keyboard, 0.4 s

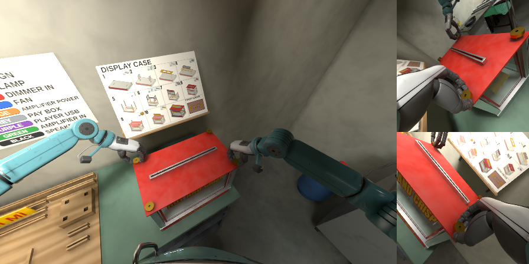R 158 513 344, 1 100 0, -64 1 77, 22, tips 14 27 124, 21 65 125, 4 62 125. L -267 511 347, 0 100 0, -95 0 -30, 22, tips 16 -28 124, 22 -65 125, 4 -64 125. Base. Head 0 45. Camera 806, 0 70 71, 100 0 0

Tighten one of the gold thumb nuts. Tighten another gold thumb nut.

R> d1 s1 i1 e44 x14 thumb 2 1 0 L> a1 e44 x14
